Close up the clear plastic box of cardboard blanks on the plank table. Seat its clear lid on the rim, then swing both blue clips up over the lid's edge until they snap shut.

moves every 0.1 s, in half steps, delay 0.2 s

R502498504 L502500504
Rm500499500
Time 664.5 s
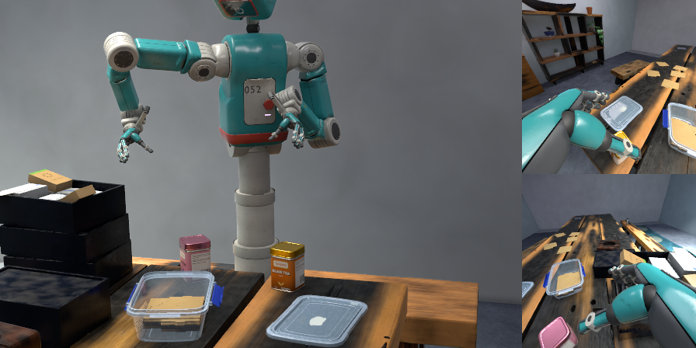C512 R418594754558559444429504430064t510492581i514569582m503570583r492570580l481569568e410529766 L512584736448563443426499567063t510508581i514431582m503430583r492430580l481431568e544592804

Ri499500500m500487499r500493501l500499501
Rt500500499i497500499m500471490r500472496l501484505 L501498502
Ri496500498m501463475r501460481l504464497
Rt500500498i497500498m501472471r502465465l505459479
Rr502482467l504472470
Rr501496480l501491476
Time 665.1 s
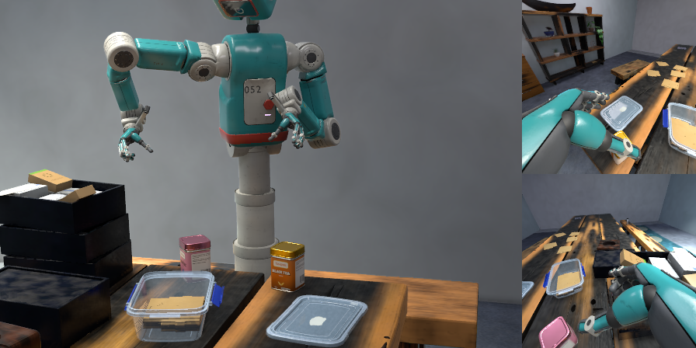C512 R419594754558559444429504430049t510493581i511568582m503536568r492536571l484543571e410529766 L512584736448563443426499567063t510508581i514431582m503430583r492430580l481431568e544592804

Rm501499495l500501488
Rm501500496l500501495
R503500501499498498500
R513506500501494493500
R532516497503484483500l500500499
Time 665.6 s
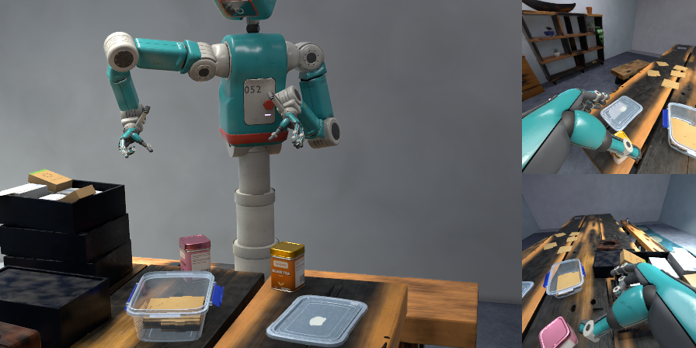C512 R419594754558559444429504430047t510493579i510569580m504529550r494527544l486526541e410529766 L512584736448563443426499567063t510508581i514431582m503430583r492430580l481431568e544592804

R554524495504472473500
R573530494504460469500
R588534496506448468500
R595536496504438473500e490534521
R594542499503430485500 Le500500500
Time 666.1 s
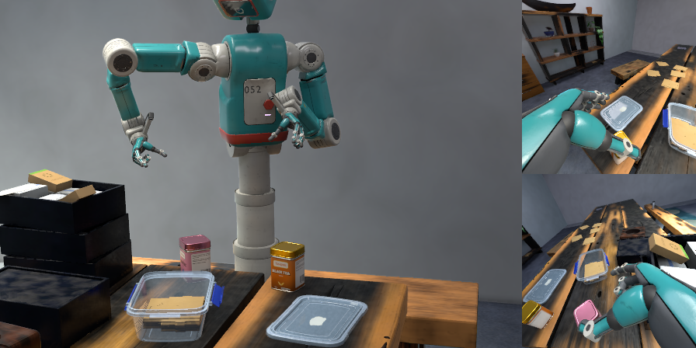C512 R432600753581546463450519415047t510493579i510569580m504529549r494527544l486526539e408533768 L512584736448563443426499567063t510508581i514431582m503430583r492430580l481431568e544592804

R585550495498424501500
R567560486490426521500
R545568466481436541500
R522572437473450557500
R498568404463468568500
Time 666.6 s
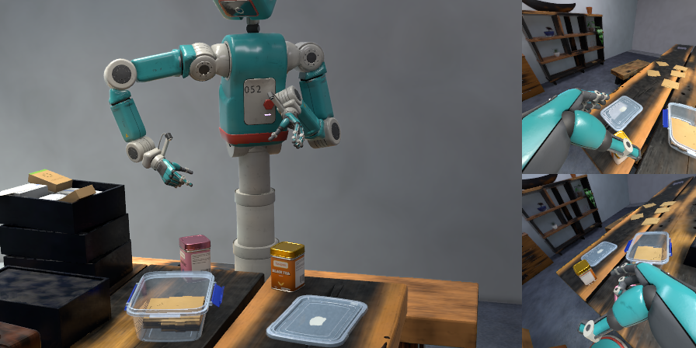C512 R452612752589543514505521402047t510493579i510569580m504529549r494527544l486526539e407545772 L512584736448563443426499567063t510508581i514431582m503430583r492430580l481431568e544592804

R479552376455490575500
R464528359450508573500
R454502357448520565500e523542484
R450478366450530557500
R451460381451534545500
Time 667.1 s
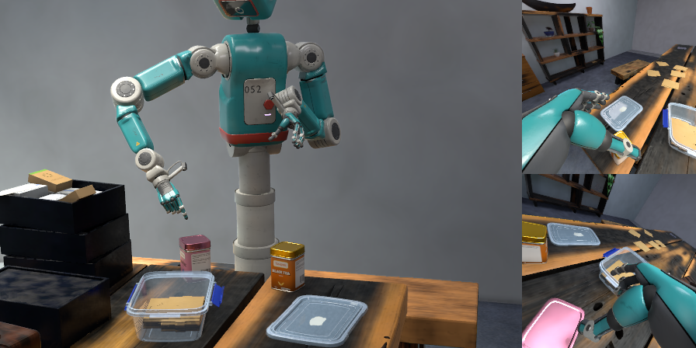C512 R449628725545589507520498402047t510493579i510569580m504529549r494527544l486526539e411559770 L512584736448563443426499567063t510508581i514431582m503430583r492430580l481431568e544592804

R455456408459532534500e521524485
R465460437468528525500e518516486
R478468462477520516500e512512489
R489482483487510509500
hold
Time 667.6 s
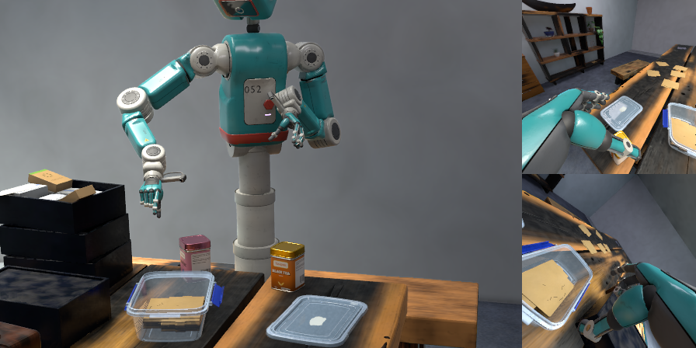C512 R436619694502593463499463407047t510493579i510569580m504529549r494527544l486526539e417566766 L512584736448563443426499567063t510508581i514431582m503430583r492430580l481431568e544592804

hold
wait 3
R503498505
hold
hold
hold
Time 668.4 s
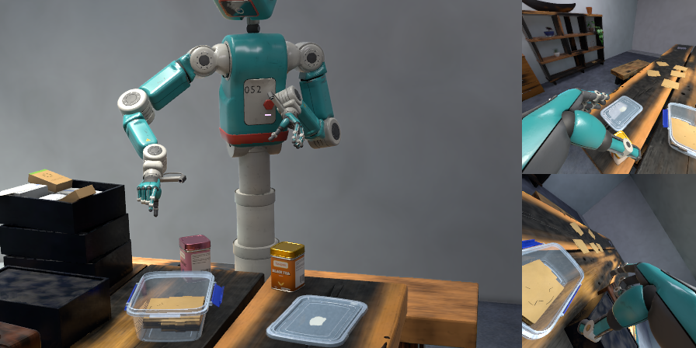C512 R435617692499591459498459409047t510493579i510569580m504529549r494527544l486526539e417567766 L512584736448563443426499567063t510508581i514431582m503430583r492430580l481431568e544592804

R502500504 L502502504
R502510504e503522505 L502512504e499512498
R502526504e506546512 L502528504e500530496
R502542504e509564513 L501542502e499542498
R502552504e515572512 L501552502e500544504
R501550502e514566511 L502552504e502544504
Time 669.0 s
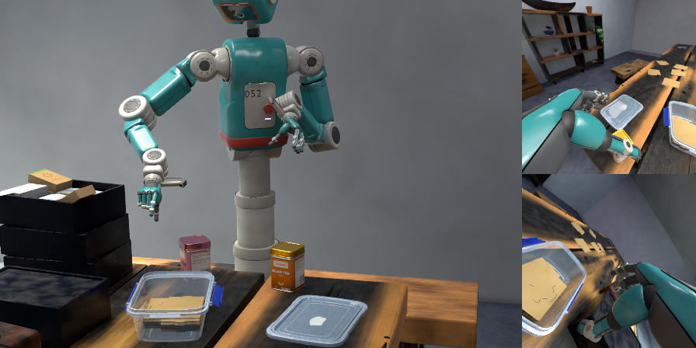C512 R435622693499591459498459409047t510493579i510569580m504529549r494527544l486526539e418571768 L512589736448563443426499567063t510508581i514431582m503430583r492430580l481431568e544595804

R499544503e510560506 L502546504e500544500
R502542504e507556505 L501542502e498544496
R502540504e507554505 L501540502e498544496
R501538502e507554505 L502540504e500544496
R501538502e507554505 L502540504e500544496
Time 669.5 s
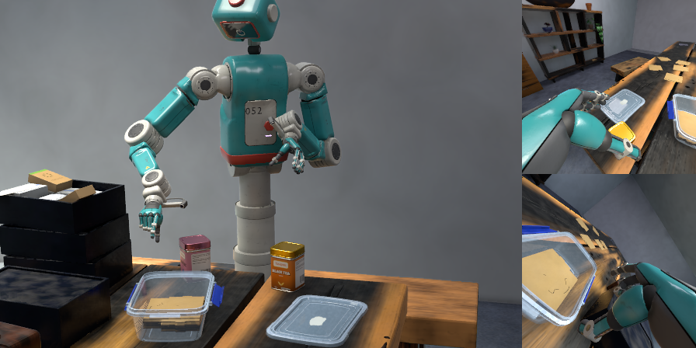C512 R435635693499591459498459409047t510493579i510569580m504529549r494527544l486526539e421588771 L512602736448563443426499567063t510508581i514431582m503430583r492430580l481431568e544607805

R502530504e505550504 L501532502e497544490
R502516504e503538505 L501516502e496532488
Re504520503
R501498502
hold
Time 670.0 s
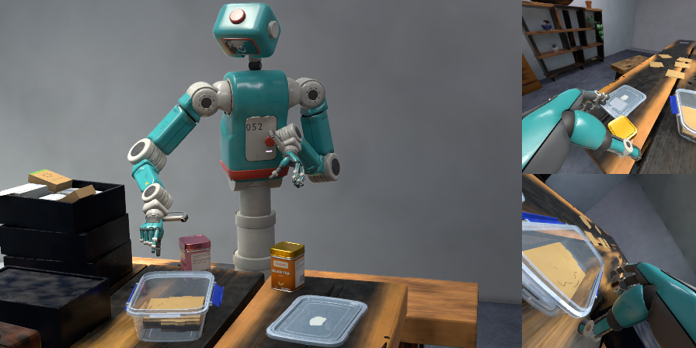C512 R435642693499591459498459409047t510493579i510569580m504529549r494527544l486526539e422601773 L512609736448563443426499567063t510508581i514431582m503430583r492430580l481431568e544617804

hold
L504500500
R501508502503500501500t500506497i500491494 L518500491500494500500
R501520502504500500500t500512493i500489493 L535500480500486500500
R503532501507500501500i500489493 L555500467500476500500
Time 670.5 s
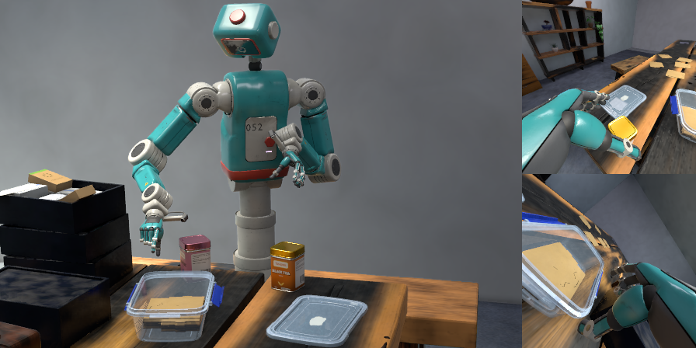C512 R435642693499591459498459409047t510493579i510569580m504529549r494527544l486526539e422602773 L513609736448563443425499567063t510508581i514431582m503430583r492430580l481431568e544618804

R503538501509500500500t500510495i500491497 L573498458500470500500
R501538502509500500500t500504498i500497499 L585494463498466501500
R501536502507500501500t500505499i500496500 L588492475498466501500e520492483
R501532502506500499500t500505499i500497499 L592490487500466500500e525490487
R502528504504500500500t500503500i500498500 L594488495500466500500e524490490
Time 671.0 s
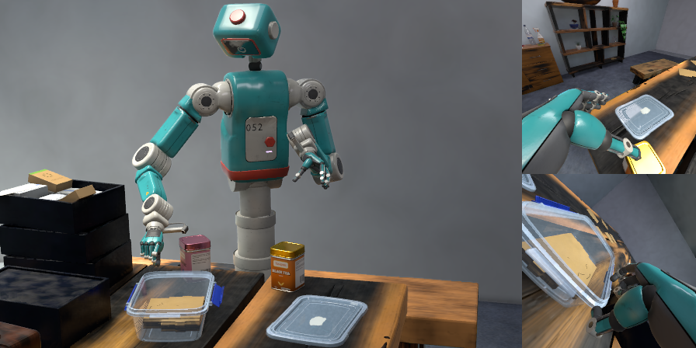C512 R435652692499594466498466406025t510507572i510554573m504529549r494527544l486526539e425603770 L530609726463563432412499547063t510508581i514431582m503430583r492430580l481431568e546617799

R502520504503500501500t500504500i501495499r500500499 L596486503500466500500
R502514504503500501500t500501500i500496500r499500500 L594486508500466500500
Rt501502500i501495500r499500500 L592486518499466498500
Rt501503500i501496500r500500501 L590486526499466498500
Rt501505500i501495500 L589486533500466500500e526490511
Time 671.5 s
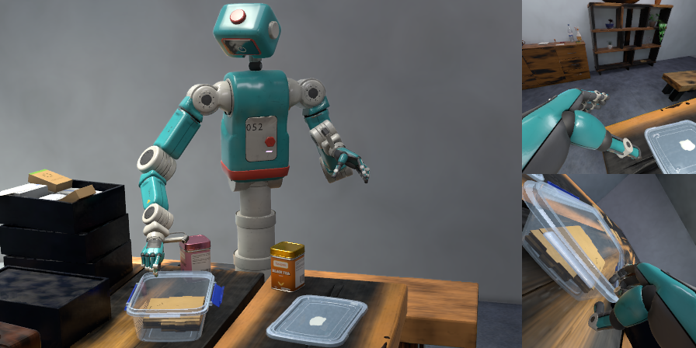C512 R435658692499595469498469405018t510512572i511549572m505529548r493527543l486526539e429605767 L555606725486563424402499518063t510508581i514431582m503430583r492430580l481431568e552615798

Ri500495500r501500500 L587486539500468500500e528488515
Rt500504500i500496500 L586486541500468500500e525490514
Rt500503500i500496500 L584486540500468500500e522490511
R499500503t500503500i500496500 L569488534500472500500
R501500502500502500500t500498500i501496500 L549492526500480500500
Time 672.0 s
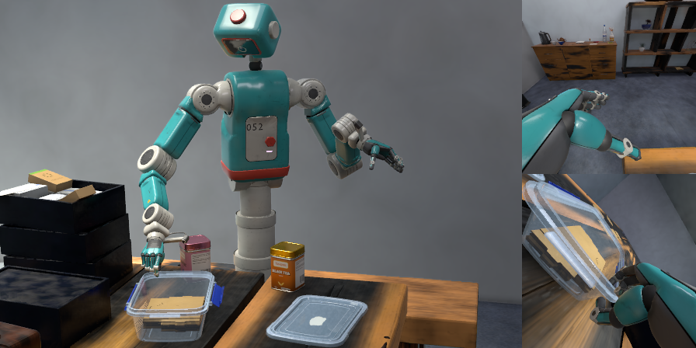C512 R435658693499595469498469405009t511517572i511542573m505529548r494527544l486526539e429605767 L579602734509563423401499488063t510508581i514431582m503430583r492430580l481431568e558612801

R507502505500506500500i501495500 L525496514500490500500
R513502509500510500500i501495500
R523500515500516500500t500503499i500498499
R529500517500522500500t501509497i501495496m500499500r500500499l500500499 L501500502
R531500518500526500500t502513495i502491493m500500498r500500498l500500498
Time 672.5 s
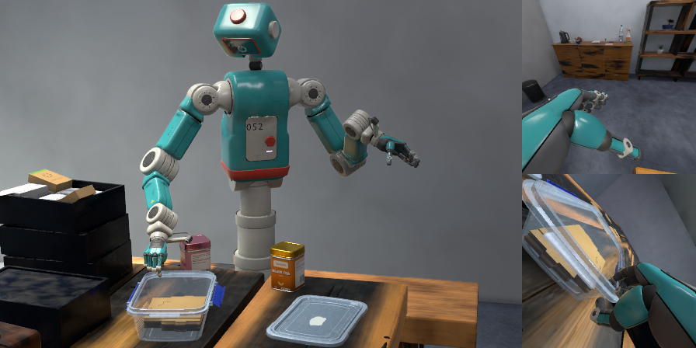C512 R437658693497595470493469405008t511516572i512538574m505529547r494527544l486526539e430606768 L588601738518563425403499476063t510508581i514431582m503430583r492430580l481431568e560611803

R533500517500526500500t501512495i502490493
R533500517500526500500t501511496i502489494m500500498r500500498l501500498
R533500517500526500500m500500498r500500498
R534498514500526500500l501500498
R533498512499524498500i502488492m500500498r499500498
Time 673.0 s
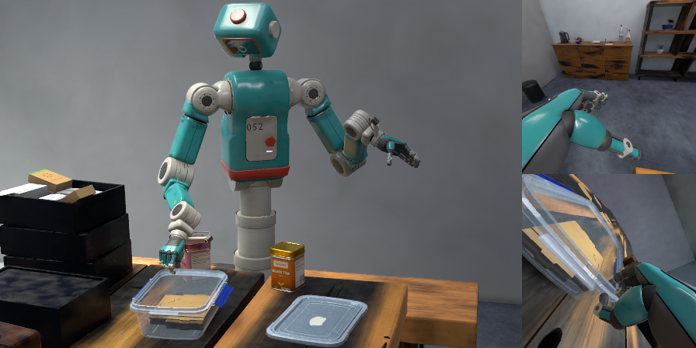C512 R445658697491595471472470409001t511522570i512537572m505529545r494527541l486526537e440614774 L588601738518563425403499476063t510508581i514431582m503430583r492430580l481431568e561611803

R528500510497520499500m500500498
R520500508498516501500
R510500506m500500498r500500498l500500499e509502495
hold
hold
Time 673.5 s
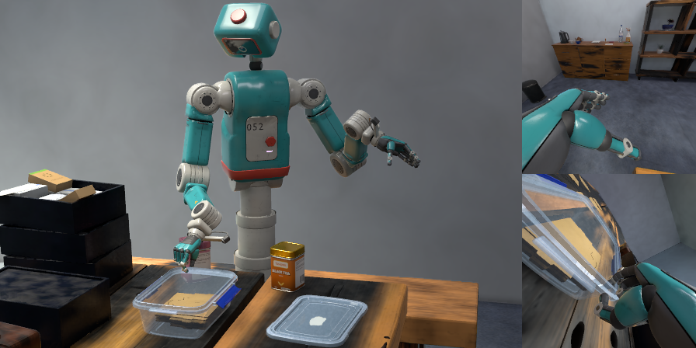C512 R452658700486595473456469416001t510522571i513537573m505529542r493526539l486526535e451617775 L589601738518563425403499476063t510508581i514431582m503430583r492430580l481431568e560611803

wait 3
L497498504
hold
L497498504
hold
hold
Rt502508497i501491494
Rt501503499i500497498
Rt500499500i500501500
Rt499497500i499503500
Rt499494501i500505500
Rt499486501i498516499m500500503r500500502l500500501
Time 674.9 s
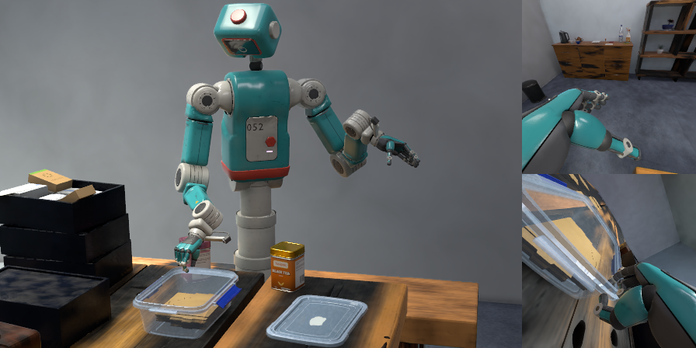C512 R452658700485595473456469416003t511521571i513538573m505529541r494526538l486526535e451617775 L588601739518563425403499476063t510508581i514431582m503430583r492430580l481431568e560611803

Ri498513500m500500505l500500503
Rt500494500i498509500r500500505
Rm499500504r500501503
Rm499500503r500500502l500500501
Rr500500501l500500501
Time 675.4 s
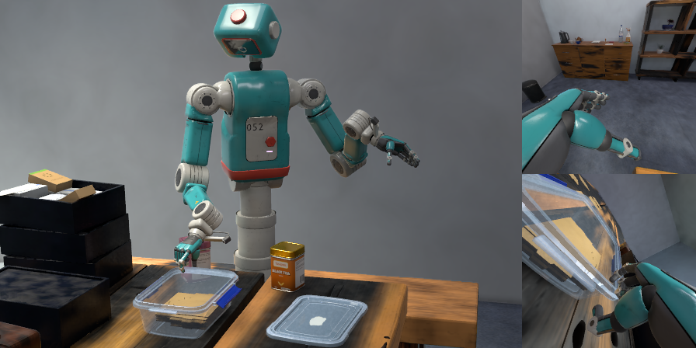C512 R452658700485595473456469416023t510508572i511552573m505529545r494526540l486526537e451617775 L588601739518563425403499476063t510508581i514431582m503430583r492430580l481431568e560611803

Rm500500502r500500501l500500501
Rm500500502r500500501l500500501
Rm500500503l500500501
R498498501
R498492501m500501503
R500484500
R502470499
R505456497500498500500m500500499
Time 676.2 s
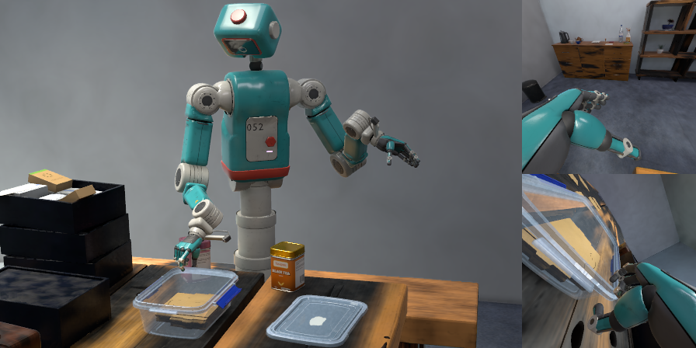C512 R452657700485595473457469415021t510510572i510552573m504529550r494526543l486526539e451617775 L588601739518563425403499476063t510508581i514431582m503430583r492430580l481431568e561611803

R511446495500490500500
R513438491500480500500
R519434488500474500500
R524430485500472500500
R526428485500472500500
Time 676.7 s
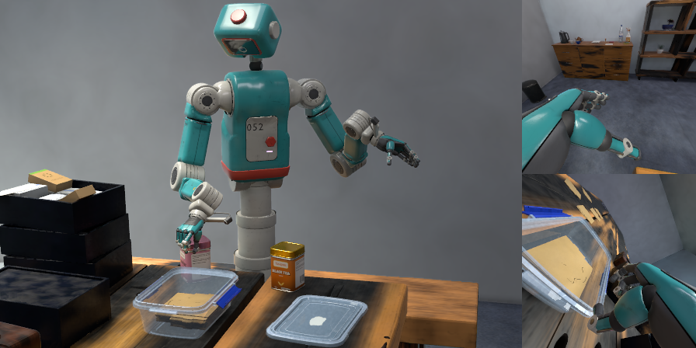C512 R455644698488595472465469412021t510510572i510552573m504529549r494526543l486526539e448616775 L588601739518563425403499476063t510508581i514431582m503430583r492430580l481431568e561611803

R524430485500474500500
R519442488500478500500
R513458491499484498500
R507476496499492498500
hold
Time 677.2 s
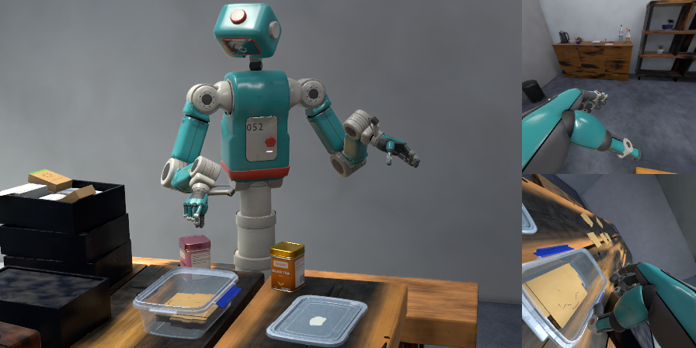C512 R461627694495595470486469406021t510510572i510552573m504529549r494526543l486526539e443613769 L588601739518563425403499476063t510508581i514431582m503430583r492430580l481431568e561611803

hold
R498500501500500500500
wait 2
R499498503
hold
R505498502500498500500e496496493
R519498497498494496500e499494489
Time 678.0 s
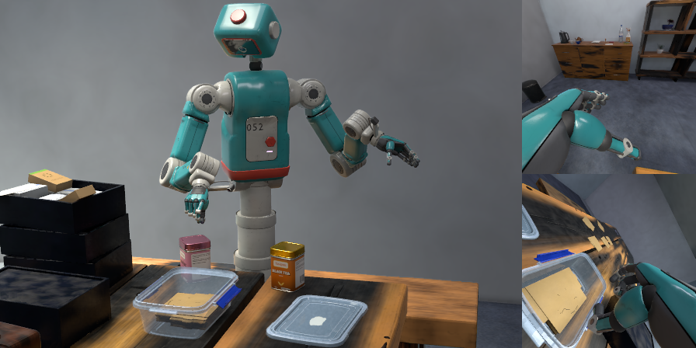C512 R462626693496595470488469406021t510510572i510552573m504529549r494526543l486526539e442612767 L588601739518563425403499476063t510508581i514431582m503430583r492430580l481431568e560611803

R540498491495488494500e507496483
R562496486493482490500e515496477
R583494482490474489500e520494469
R602492484488468486500e523488466
R615488488486464485500e526484460
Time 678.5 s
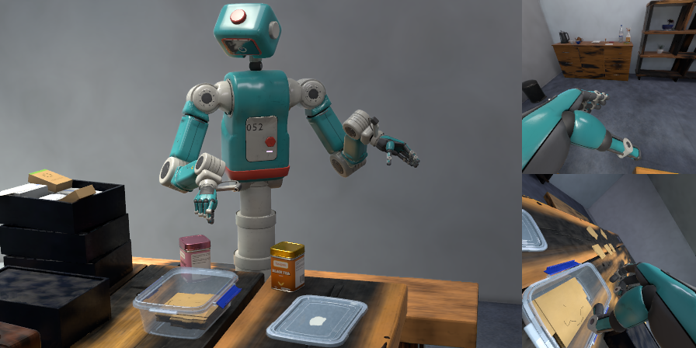C512 R470625691502594467494467406021t510510572i510552573m504529549r494526543l486526539e443612764 L588601739518563425403499476063t510508581i514431582m503430583r492430580l481431568e561611803

R626486496486460485500e528480454
R634486503486454487500e531476451
R634488512487450488500e534470449
R626490519487450491500e534464449
R612496526486450494500e533458450
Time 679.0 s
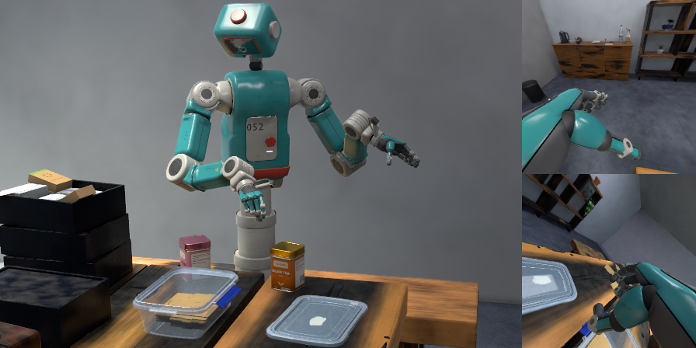C512 R502623688526588461521455413021t510510572i510552573m504529549r494526543l486526539e450607754 L588601739518563425403499476063t510508581i514431582m503430583r492430580l481431568e560611803

R594502526486450498500e532452452
R572506522488452504500e531446455
R547508512489456510500e528442459
R522508500489460514500e526438462
R502504486489466517500e523436466
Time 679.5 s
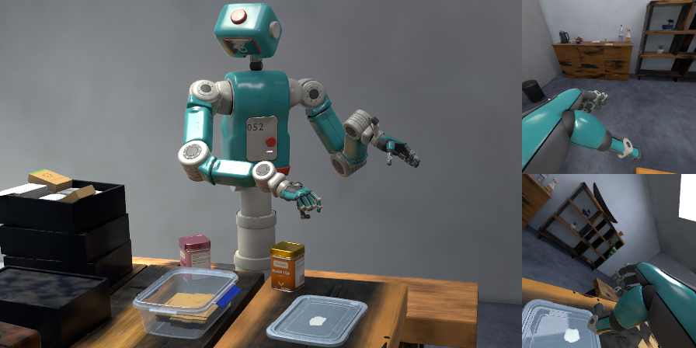C512 R530622693545583467554445436021t510510572i510552573m504529549r494526543l486526539e458596742 L588601739518563425403499476063t510508581i514431582m503430583r492430580l481431568e560611803

R481498472488472520500
R464488460487478522500
R452474450487482522500
R446462447487488522500
R442454449487492522500
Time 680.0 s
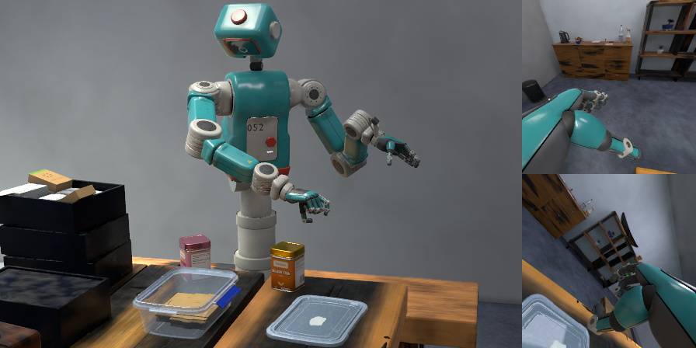C512 R531623689541586471576450459021t510510572i510552573m504529549r494526543l486526539e462580734 L588601739518563425403499476063t510508581i514431582m503430583r492430580l481431568e561611803

R445448454489496522500
R450448458489498517500
R456450466489498514500
R464458478492500511500
R476470488495500507500
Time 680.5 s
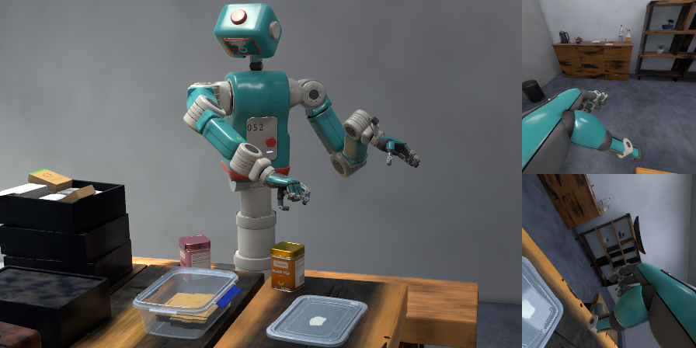C512 R516611673526589463588463472021t510510572i510552573m504529549r494526543l486526539e464566731 L588601739518563425403499476063t510508581i514431582m503430583r492430580l481431568e561611803

R485482497497500504500
R492492502
hold
hold
hold
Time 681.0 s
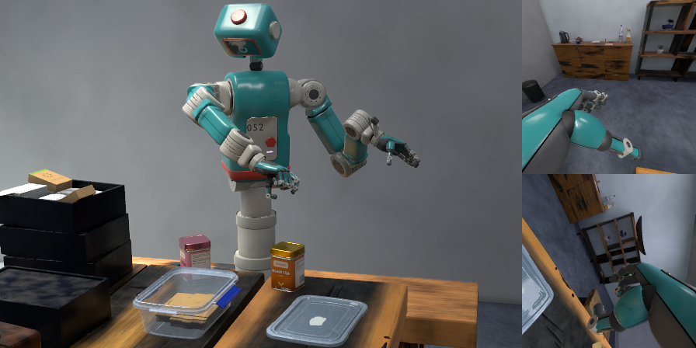C512 R511604669520589459591467474021t510510572i510552573m504529549r494526543l486526539e463562731 L588601739518563425403499476063t510508581i514431582m503430583r492430580l481431568e561611803

hold
hold
R496498506
R495498507
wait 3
R498500505 L499502503
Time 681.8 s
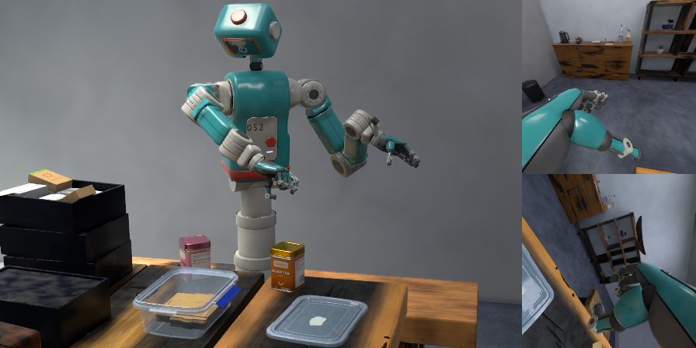C512 R510604669520589459591467473021t510510572i510552573m504529549r494526543l486526539e463562731 L588601739518563425403499476063t510508581i514431582m503430583r492430580l481431568e561611803

R498508505e506512499 L499508503e486516489
R496520506e504522498 L498518501e475532481
R496530506e501534497 L498530501e473544478
R497540504e500544496 L498540501e475552481
R497548504e500552496 L499548503e473556482
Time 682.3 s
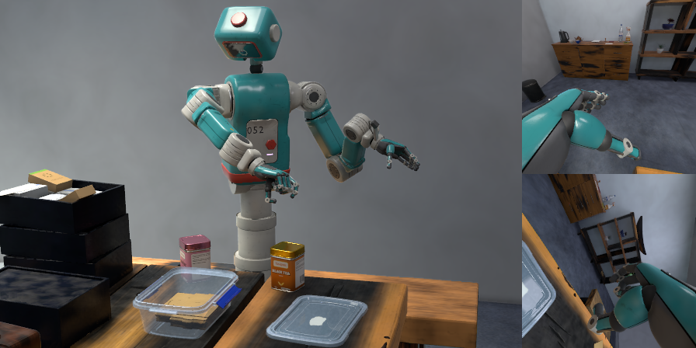C512 R510608669520589459591467473021t510510572i510552573m504529549r494526543l486526539e463564731 L588604739518563425403499476063t510508581i514431582m503430583r492430580l481431568e558615802

R498554505e500558496 L499554503e470556486
R498548505501500502500e500552496 L499550503e476552488
R498542505e500546496 L499544503e484548486
R498540505e500544496 L499540503e487546484
R500542504e500544496 L498542501e487546484
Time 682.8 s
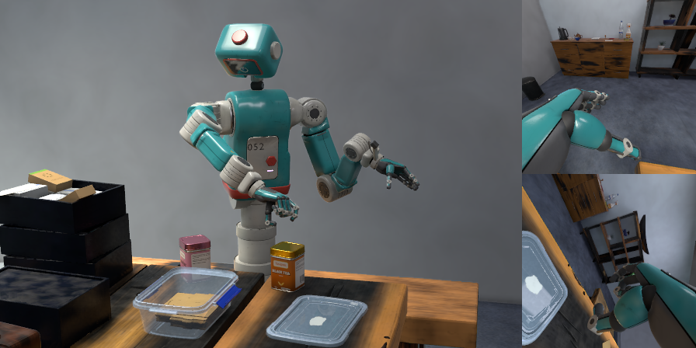C512 R510620669520589460591468473021t510510572i510552573m504529549r494526543l486526539e461576730 L588616739518563425403499476063t510508581i514431582m503430583r492430580l481431568e550629799

R499542503e500546496 L498542501e488546486
R497544504e500546496 L499544503e486546487
R498540505e499542494 L499542503e488546486
R498540505e499542494 L499540503e490546485
R500542504e499544494 L499542503e490546485
